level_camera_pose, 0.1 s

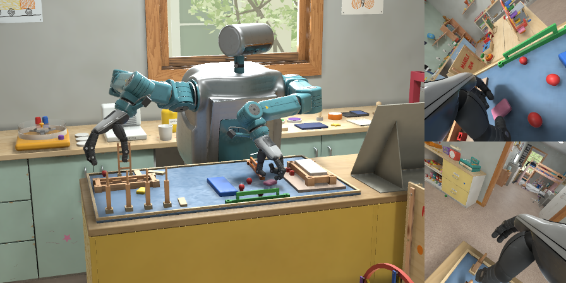R -289 429 1569, 8 97 -24, -95 0 -31, 67, tips 15 5 124, 24 87 125, 6 88 125. L 176 567 1799, 0 100 0, -69 0 73, 24, tips 16 -20 106, 17 -74 107, 6 -44 74. Base. Camera 591, 0 24 97, 100 1 0
R428607642508597476405500469067t500500500i500500500m500500500 L544642700500600500431500573024t500500500i500500500m500500500 B500500500

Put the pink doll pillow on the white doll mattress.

R426610641507597475404500473067 Lt501500500
